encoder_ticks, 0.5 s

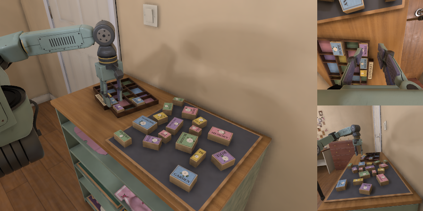R joints -72 103 75 120 71 96 62, 619 66 89, 0 0 -100, -92 39 0, 41. Torso joints 578. Base. Camera 107 -429 494, 73 42 -53, 50 -87 0
1231,3221,2903,3414,2861,3139,2755,41,578,0,0,2048

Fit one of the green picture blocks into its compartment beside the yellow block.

1275,3259,2863,3573,2791,3084,2503,41,578,0,0,2048
